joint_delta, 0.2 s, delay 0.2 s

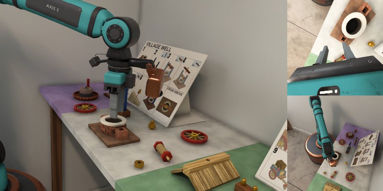R joints 57 -5 110 0 75 -4, 358 -448 114, 0 1 -100, 80 60 1, 46. Camera -80 -1075 396, 62 73 -29, 77 -63 8

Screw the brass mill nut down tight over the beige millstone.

R560595454495448267500
